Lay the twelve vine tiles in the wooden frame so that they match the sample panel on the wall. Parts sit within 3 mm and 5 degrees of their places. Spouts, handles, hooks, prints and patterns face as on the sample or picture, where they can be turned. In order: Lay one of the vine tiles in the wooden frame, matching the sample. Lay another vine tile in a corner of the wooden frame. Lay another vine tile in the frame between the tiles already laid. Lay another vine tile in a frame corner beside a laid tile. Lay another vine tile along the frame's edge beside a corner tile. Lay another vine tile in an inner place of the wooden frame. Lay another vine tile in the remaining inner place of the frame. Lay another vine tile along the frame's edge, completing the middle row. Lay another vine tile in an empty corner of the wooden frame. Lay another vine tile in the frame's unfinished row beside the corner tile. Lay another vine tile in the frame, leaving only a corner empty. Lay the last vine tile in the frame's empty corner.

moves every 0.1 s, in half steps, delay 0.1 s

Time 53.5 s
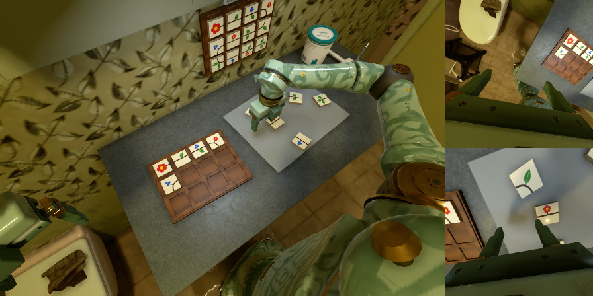C561 R535656359499600500582501558066e606601350 L431594255501600500568500574110e435557185

R562516539502498498500
R540512526
R522506515
R509502505500500500500
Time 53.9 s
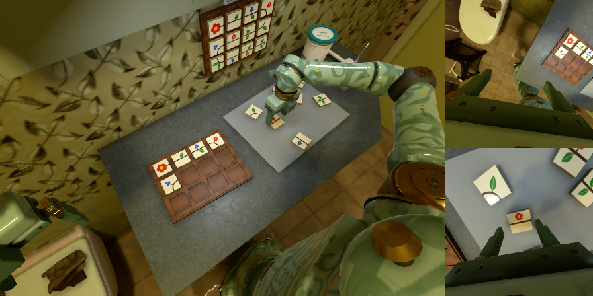C561 R547660367500600500581500559066e617600347 L431594255501600500568500574110e435557185

hold
hold
hold
R498504500
R496510501
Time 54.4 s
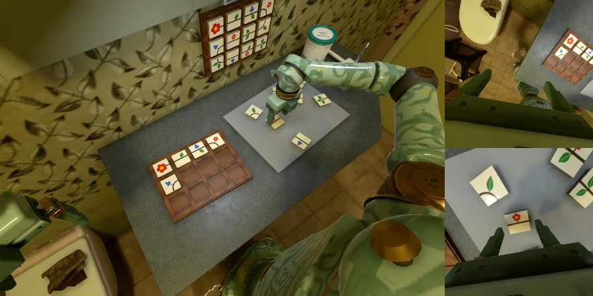C561 R548660368500600500581500559066e618600346 L431594255501600499568500574110e435557185

R496516501
R498518500
R500516500
R500514500
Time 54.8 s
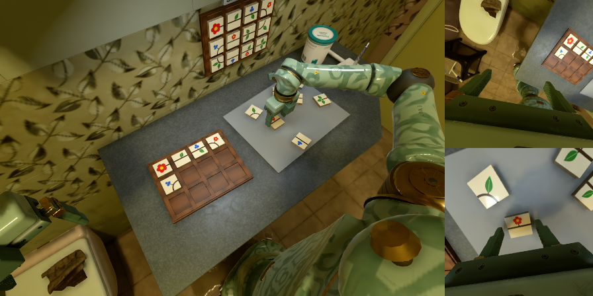C561 R547664368500600500581500559066e617601347 L431594255501600499568500574110e435557185

R500510500
R500508498500498500483
hold
R500502500500500500500
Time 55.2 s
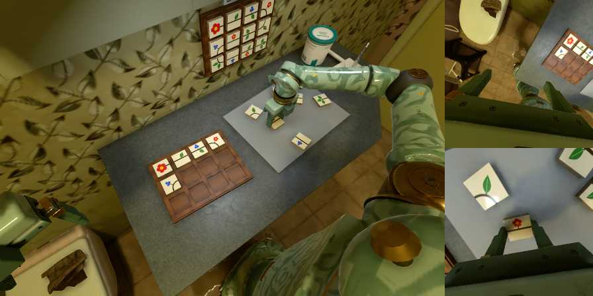C561 R547666368500600500581500559051e616601347 L431594255501600499568500574110e435557185

R502502500500500500497
R502500500
R502492500
R500484500
R497470496
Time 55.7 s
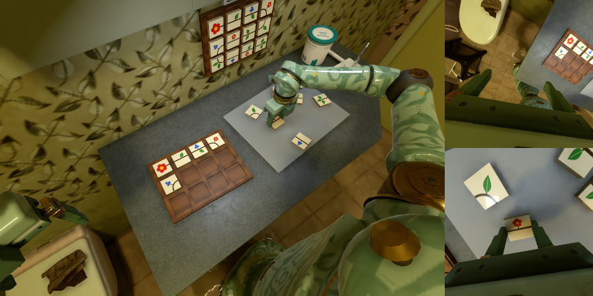C561 R547665368500600500581500559051e617601347 L431594255501600499568500574110e435557185

R491460493
R475458483500502500500
R457460470
R439470455500502500500
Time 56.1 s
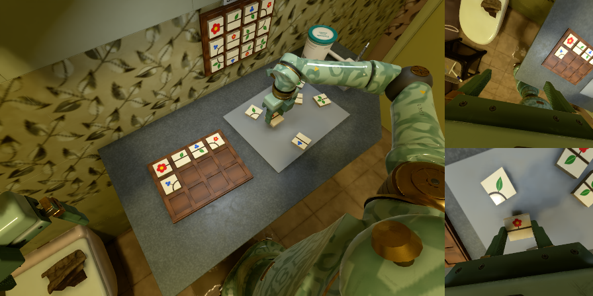C561 R543657365500600500581500559051e615600347 L431594255501600499568500574110e435557185

R423482445500504500500
R412492438500504500500
R407496435500504500500
R407498435500504502500
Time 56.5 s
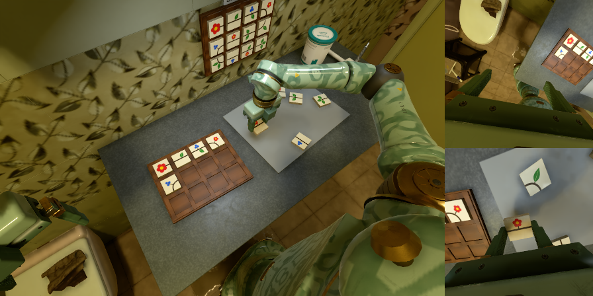C561 R526653353500600501582499557051e601601352 L431594255501600499568500574110e435557185

R407500435
R407500433500502502500
R407500433500504500500
R407502433498504500500
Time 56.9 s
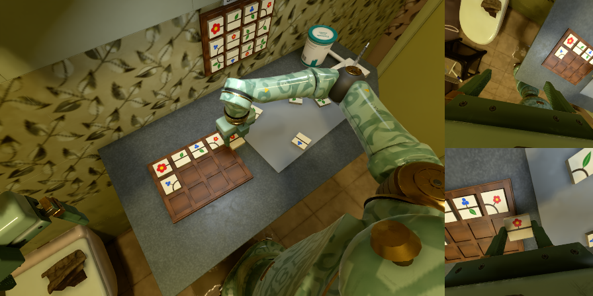C561 R505653338500600501584499555051e580604353 L431594255501600499568500574110e435557185

R407506435500504502500
R409512435500504502500
R412516436
R421520443500502502500
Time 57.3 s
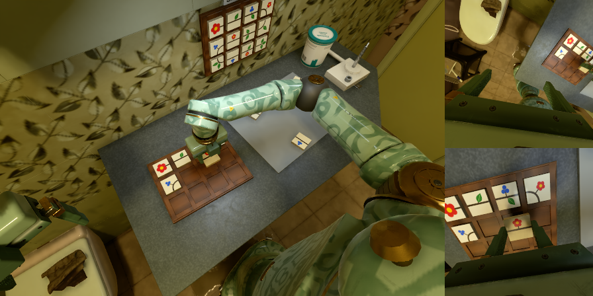C561 R485655324501600500585499552051e557606347 L431594255501600499568500574110e435557185

R432518451
R450514465500502502500
R471510480
R487506492
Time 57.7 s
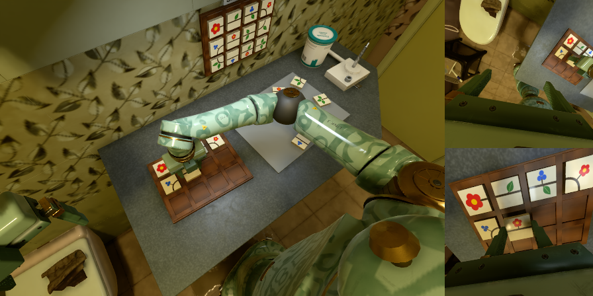C561 R472659314501600500586499551051e541608338 L430594255501600499568500574110e435557185

hold
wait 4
R502498500
hold
hold
